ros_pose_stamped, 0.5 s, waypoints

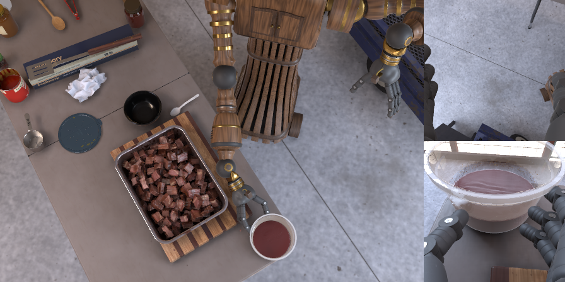R 800 106 917, 62 71 -34, 77 -63 10, 67, tips 0 -39 149, 23 60 150, 0 45 148, -23 36 147. L 416 371 1318, 50 -2 -87, -43 -87 -23, 126, tips 0 76 145, 23 -74 147, 0 -74 147, -23 -74 147. Camera 1275 68 2868, -35 -10 -93, -25 97 -1
right_pose: {position: {x: 0.7998, y: 0.1056, z: 0.9167}, orientation: {x: -0.726, y: -0.377, z: -0.535, w: 0.208}}
right_gripper: {position: 0.0667}
right_thumb: {thumb_x: 0.0000, thumb_y: -0.0389, thumb_z: 0.1487}
right_index: {index_x: 0.0230, index_y: 0.0602, index_z: 0.1502}
right_middle: {middle_x: 0.0000, middle_y: 0.0455, middle_z: 0.1483}
right_ring: {ring_x: -0.0230, ring_y: 0.0364, ring_z: 0.1467}
left_pose: {position: {x: 0.4158, y: 0.3706, z: 1.3183}, orientation: {x: -0.935, y: 0.245, z: -0.251, w: 0.057}}
left_gripper: {position: 0.1261}
left_thumb: {thumb_x: 0.0000, thumb_y: 0.0758, thumb_z: 0.1449}
left_index: {index_x: 0.0230, index_y: -0.0741, index_z: 0.1465}
left_middle: {middle_x: 0.0000, middle_y: -0.0741, middle_z: 0.1465}
left_ring: {ring_x: -0.0230, ring_y: -0.0741, ring_z: 0.1465}

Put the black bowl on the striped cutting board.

right_pose: {position: {x: 0.7974, y: 0.1070, z: 0.9167}, orientation: {x: -0.726, y: -0.378, z: -0.535, w: 0.208}}
right_gripper: {position: 0.0474}
right_thumb: {thumb_x: 0.0000, thumb_y: -0.0339, thumb_z: 0.1436}
right_index: {index_x: 0.0230, index_y: 0.0431, index_z: 0.1468}
right_middle: {middle_x: 0.0000, middle_y: 0.0310, middle_z: 0.1456}
right_ring: {ring_x: -0.0230, ring_y: 0.0210, ring_z: 0.1452}
left_pose: {position: {x: 0.4159, y: 0.3711, z: 1.3189}, orientation: {x: -0.935, y: 0.245, z: -0.251, w: 0.057}}
